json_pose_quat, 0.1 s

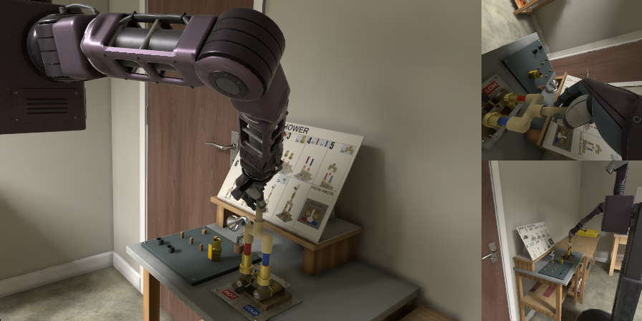R 433 -224 217, 53 0 -85, 7 100 4, 10, tips 12 28 104, 20 50 106, 5 52 105, -8 35 50, -18 34 45. Base. Camera -124 -842 513, 61 76 -23, 79 -62 6
{"arm": {"position": [0.433, -0.224, 0.217], "rotation": [0.278, 0.039, 0.960, 0.009], "gripper": 0.010, "thumb": [0.012, 0.028, 0.104], "index": [0.020, 0.050, 0.106], "middle": [0.005, 0.052, 0.105], "ring": [-0.008, 0.035, 0.050], "little": [-0.018, 0.034, 0.045]}, "base": [0.000, 0.000, 0.000]}

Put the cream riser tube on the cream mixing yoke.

{"arm": {"position": [0.433, -0.224, 0.210], "rotation": [0.280, 0.024, 0.959, 0.031], "gripper": 0.000, "thumb": [0.013, 0.034, 0.103], "index": [0.019, 0.047, 0.104], "middle": [0.005, 0.050, 0.105]}}
